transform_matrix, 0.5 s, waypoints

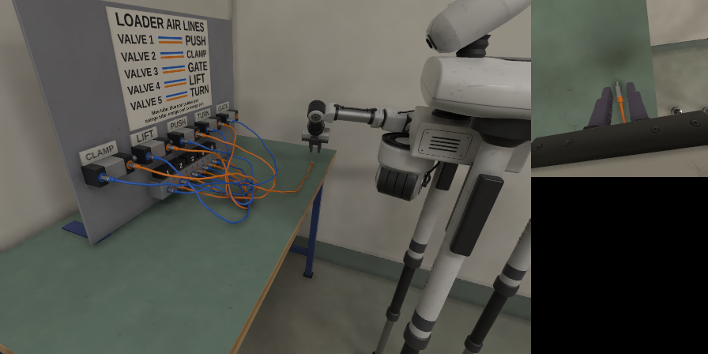R 569 -403 75, 6 -49 -87, -99 -14 0, 22. Base. Camera 304 758 503, 36 -82 -44, -91 -41 2
matrix: 0.119 -0.991 0.064 0.569 -0.861 -0.135 -0.490 -0.403 0.494 0.003 -0.869 0.075; gripper: 0.022
base: 0.000 0.000 0.000

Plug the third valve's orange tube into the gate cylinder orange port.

matrix: 0.087 -0.995 0.043 0.577 -0.865 -0.097 -0.492 -0.398 0.494 0.005 -0.869 0.014
